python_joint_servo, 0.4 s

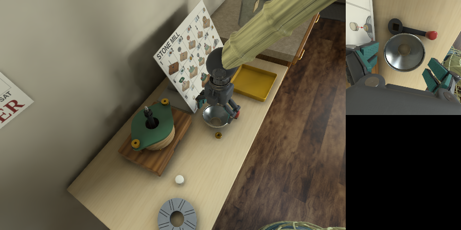R joints 147 8 8 111 -20 -38 109, 692 -212 82, 0 -1 -100, -100 3 0, 112. Torso joints 575. Camera 526 183 675, 41 -41 -82, -80 -58 -12
arm.servo_j([2.558, 0.148, 0.138, 1.945, -0.344, -0.658, 1.910])
arm.gripper.move(0.112)
torso.move(0.575)

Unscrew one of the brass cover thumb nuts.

arm.servo_j([2.579, 0.080, 0.142, 1.791, -0.207, -0.814, 2.110])
arm.gripper.move(0.071)
